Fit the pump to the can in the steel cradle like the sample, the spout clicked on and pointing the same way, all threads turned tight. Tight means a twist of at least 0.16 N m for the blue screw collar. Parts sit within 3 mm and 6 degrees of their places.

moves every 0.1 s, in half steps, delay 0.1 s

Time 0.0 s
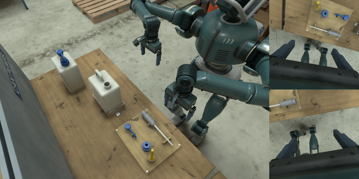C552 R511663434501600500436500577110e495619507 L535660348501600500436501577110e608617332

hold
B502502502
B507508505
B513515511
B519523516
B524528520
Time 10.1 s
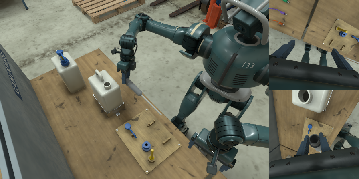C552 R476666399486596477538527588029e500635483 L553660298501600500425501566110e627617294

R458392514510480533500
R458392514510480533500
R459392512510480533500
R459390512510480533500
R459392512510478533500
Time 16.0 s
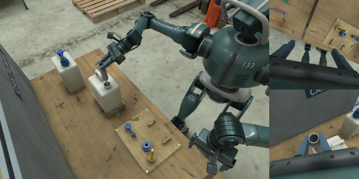C552 R446648405420551467464503593029e508638493 L553660298501600500425501566110e627617294

R503584499 L500500500
R502580501
R502580501
R502574501
R502562501
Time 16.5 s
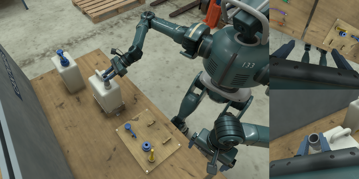C552 R446670405420551468464503593029e510639496 L553660298501600500425501566110e627617294

R500544500
R500526500
R500512500
hold
hold
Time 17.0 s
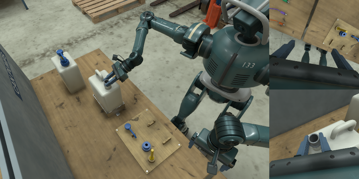C552 R446678405420550467464502593029e509639495 L553660299501600500425501566110e627617294

R502508501500500496517
hold
R498508504
hold
hold
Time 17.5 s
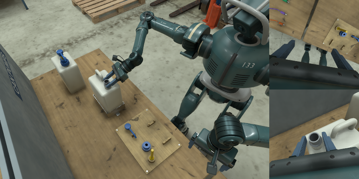C552 R446679405421551468464503593046e509639495 L553660299501600500425501566110e627617294

hold
hold
hold
R504488502501500498500
R510476503502500496492
R519464499504500493500
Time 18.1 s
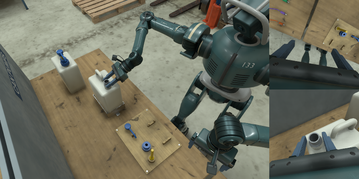C552 R447678405421552468464503593046e510639495 L553660298501600500425501566110e627617294

R528460490507500488500
R538470471507500483500
R547488450508500481500
R554512429509500480500
R557530415509500480500
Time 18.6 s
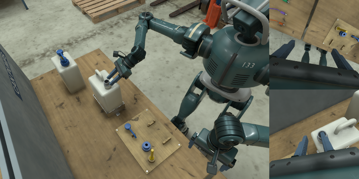C552 R455671399428563470464503593038e505638491 L553660299501600500425501566110e627617294

R558536409508500481500
R561538408508500481500e448490390
R561536408507500479500e457488390
R560536410507500479500
R560536410508500481500
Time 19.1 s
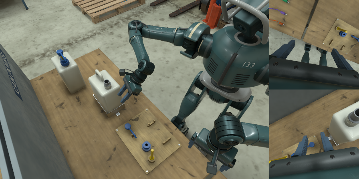C552 R471679376441577476464502593038e491636464 L553660299501600500425501566110e627617293

R560536410508500481500
R561536408509500480500
R561536408509500480500
R560534410506498480500
R560534410506498480500
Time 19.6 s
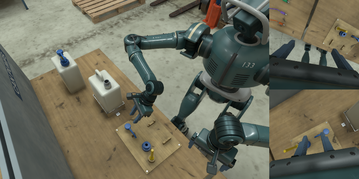C552 R488689351456588483465501594038e488637433 L553660298501600500425501566110e627617294

R561536408506500480500
R560534410508500481500
R555530419507500483500
R547524430506500485500
R533518452503498490500
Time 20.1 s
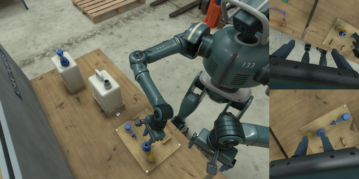C552 R504698328472595489465501594038e496642406 L553660298501600500425501566110e627617294

R521512470501498494500
R509506487
hold
hold
hold
hold
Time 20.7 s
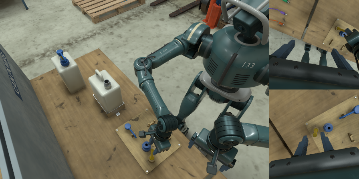C552 R510701320478597491464501593038e500644398 L553660299501600500425501566110e627617294

R498500499
R497500501
hold
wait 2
R500506500500500500490
R500516500
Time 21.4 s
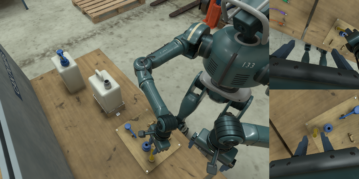C552 R509701320477597490464501593038e500644399 L553660298501600500425501566110e627617293

R500530500
R500540500500502500500
R500544500
R500540500
R500528500
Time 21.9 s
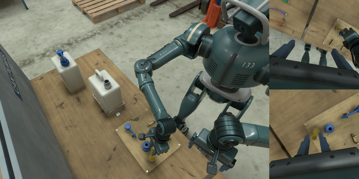C552 R509709320477597491465501594028e501648398 L553660298501600500425501566110e627617293

R501514498
hold
R500502500
R500500500500500500472
hold
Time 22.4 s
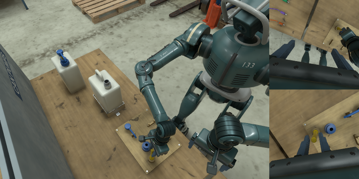C552 R509713320477597491465501594028e501650398 L553660298501600500425501566110e627617293

hold
hold
hold
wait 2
R500492500
R500480500
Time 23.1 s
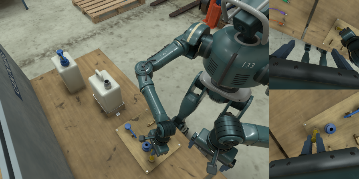C552 R509713320477597491465501594012e501650398 L553660298501600500425501566110e627617293

R500460500
R499442502
R493428510
R484424521
R473426538
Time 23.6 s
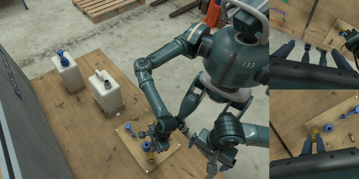C552 R509701321477597490465501594012e500644399 L553660298501600500425501566110e627617293

R462430554
R452434567
R448438574
R447438578
R445438577
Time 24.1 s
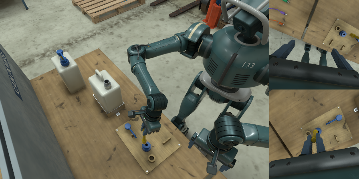C552 R498683336477597490465501594012e492635415 L553660298501600500425501566110e627617293

R447438578
R447440578
R445438577
R446438575
R446438575
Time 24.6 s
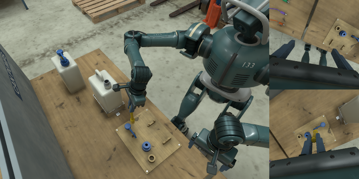C552 R484666356477597490465502594012e488630436 L553660299501600500425501566110e627617293

R445440577
R445440577
R445438577
R445440577
R444444579e511486547
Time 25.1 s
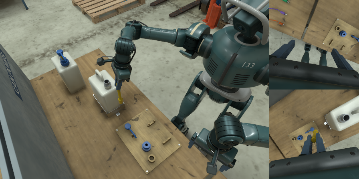C552 R469649377478597490464502593012e489626452 L553660299501600500425501566110e627617293

R443456581e512490545
R442468582e511498542
R445484577e510506540
R451494569
R466502550
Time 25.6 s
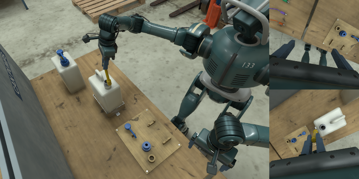C552 R454639398478597489464502593012e492625463 L553660299501600500425501566110e627617294

R479502530
R491502513
R498500504502500501500
R500500500
hold
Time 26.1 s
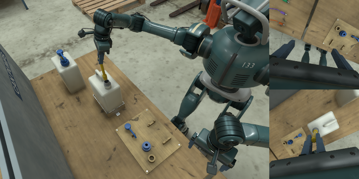C552 R449639405477597490464501593012e493626467 L553660298501600500425501566110e627617294

hold
R501504498
R504512497
R505522498
R504534500
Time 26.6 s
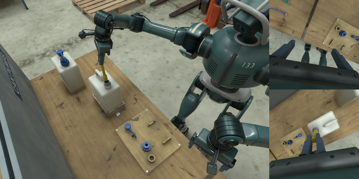C552 R449641405477597490464501593012e493627468 L553660298501600500425501566110e627617294

R503548499
R500562500
R500576500
R500582500
R500576500
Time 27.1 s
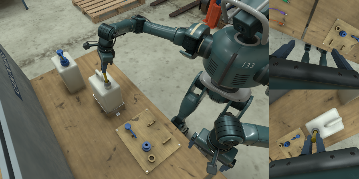C552 R449657405477597490465501594012e494631472 L553660299501600500425501566110e627617294

R500562500
R500542500
R502524501
R500510500
R500502500
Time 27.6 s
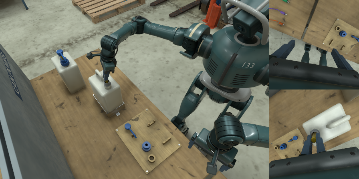C552 R449669405477597490465501594012e496635476 L553660298501600500425501566110e627617294

hold
hold
R500502500500500500517
hold
hold
hold
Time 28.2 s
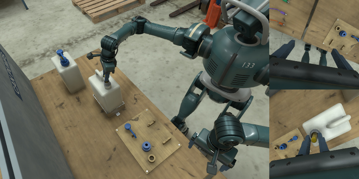C552 R449669405477597490465501594028e496635476 L553660298501600500425501566110e627617294

hold
hold
hold
hold
hold
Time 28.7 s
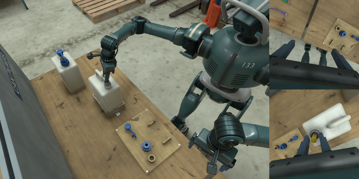C552 R449669405477597490465501594029e496635476 L553660298501600500425501566110e627617294

hold
hold
R500488500500502500533
R501474498499504497500
R504458493499508497500
R511450488500510496500
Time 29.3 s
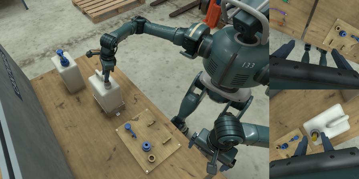C552 R449666405478597490467502594044e495634475 L553660299501600500425501566110e627617294

R522458471501512494500
R534476457501514494500e486482463
R546510441501516494500e488486464
R552540433501516494500e487496461
R553562431499516493500e486508458
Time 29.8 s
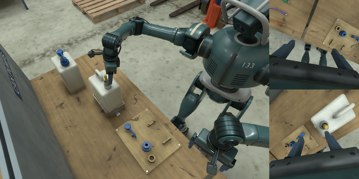C552 R458661394482598494479502598062e492631467 L553660299501600500425501566110e627617294

R552572433499516493500
R552578437499516493500
R550578436499516493500
R549578438499514493500
R549578438499514493500
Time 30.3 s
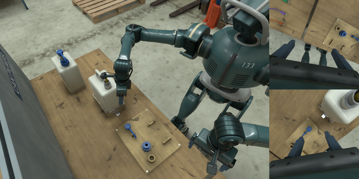C552 R472680377487599497494502600062e489634455 L553660299501600500425501566110e627617294

R549578438499516493500
R550578436499516493500
R548578437499516493500
R548578437499516493500
R548578437501516494500
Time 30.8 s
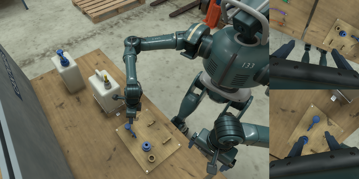C552 R485701360494600499509502600062e487642439 L553660298501600500425501566110e627617294

R550578436500514496500
R550578436498514495500
R547576439499516493500
R544568444499514493500
R537558452498512495500
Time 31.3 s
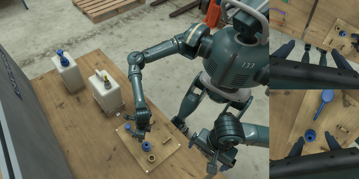C552 R498722343500600500523500597062e492652420 L553660299501600500425501566110e627617294

R525540466499508497500
R515526481
R507512490500502500500
hold
hold
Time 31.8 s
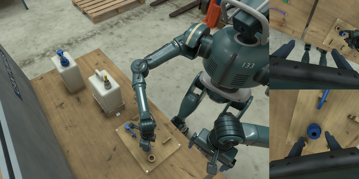C552 R504730337502600500529499596062e496658411 L553660298501600500425501566110e627617294

hold
R499508502498500499490
R499518502
R499526502
R498530499
R500526500
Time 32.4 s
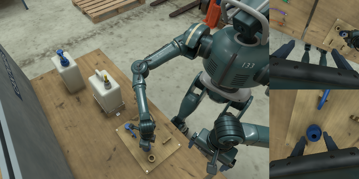C552 R503734337502600500529500596052e497660411 L553660299501600500425501566110e627617294

R500518500
R500508500
hold
hold
R500500500500500500460
R500500500500500500460
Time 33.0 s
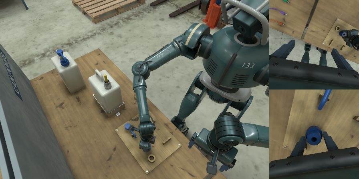C552 R503737337502600500529500596052e497662410 L553660298501600500425501566110e627617294

R500500500500500500460
R500500500500500500460
R500500500500500500490
R500500500500500500490
R500500500500500500490
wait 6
R501500498
hold
hold
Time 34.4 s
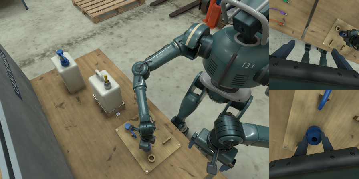C552 R503737337502600500529500596037e497662410 L553660299501600500425501566110e627617294

hold
R500490500
R499478502
R498458504
R496442507500502500500
R485426519500506500500
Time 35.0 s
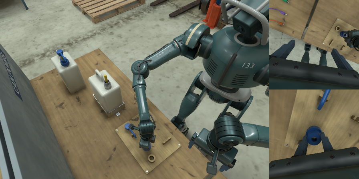C552 R503733337502600500529500596037e496659411 L553660298501600500425501566110e627617294

R474418531502508501500
R464416546500512500500e473452554
R458418557500516500500
R453418561501518498500
R453418561503518499500
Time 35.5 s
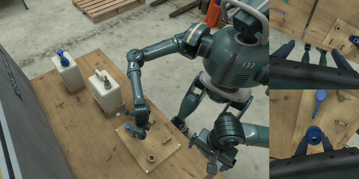C552 R496712347501600499537501593037e490648423 L553660298501600500425501566110e627617294

R453416561502518501500
R452416563500518500500
R451418562500518500500
R452418560500518500500
R453418561503518499500
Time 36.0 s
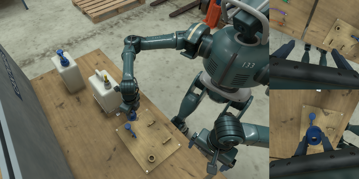C552 R483689363501600499552500585037e487639440 L553660299501600500425501566110e627617294

R452418563503518499500
R451418562500518500500
R452418560500516500500
R451420562502518501500
R450424564502518501500
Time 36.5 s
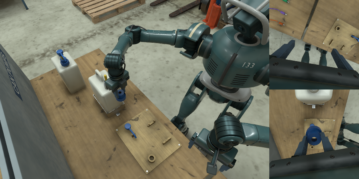C552 R470667380502600499565500576037e488632451 L553660299501600500425501566110e627617294

R447438569500518500500
R445456573500516500500e508480532
R445478573500516500500e511480538
R450492564502514501500e508488527
R463500548502510501500
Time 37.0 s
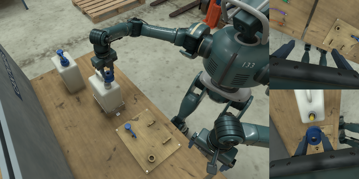C552 R456653398502600499576500565037e490627460 L553660299501600500425501566110e627617294

R475502530500506500500
R488500514
hold
hold
hold
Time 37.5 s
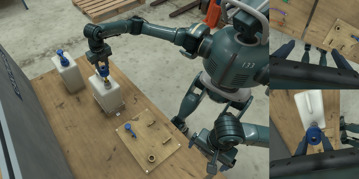C552 R450653405502600499579499561037e491627462 L553660298501600500425501566110e627617294

R501510498
R501520498
R500534500502500501500
R502546501
R500554500500494500500
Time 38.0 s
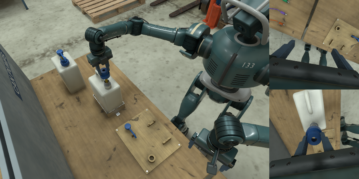C552 R450658405501600500579499561037e491628463 L553660298501600500425501566110e627617294

R500554500500484500500
R500548500500462500500
R500540500500438500500
R500530500500412500500
R500522500500394500500
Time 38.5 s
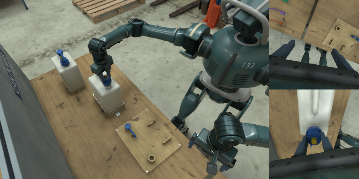C552 R450671405501600500554500584037e492633466 L553660298501600500425501566110e627617294

R500514500500384500500
R500508500500382500500e500496500
R500510500501390498500
R500514500501404498500
R500512500501428498500
